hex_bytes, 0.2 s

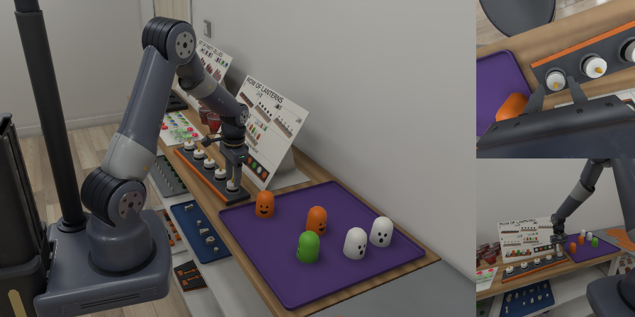R -1 672 1081, 0 100 0, -45 0 89, 47. Base. Camera 738, 1 48 87, 100 -2 0

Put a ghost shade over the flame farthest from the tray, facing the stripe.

76673768480080080092A800800800
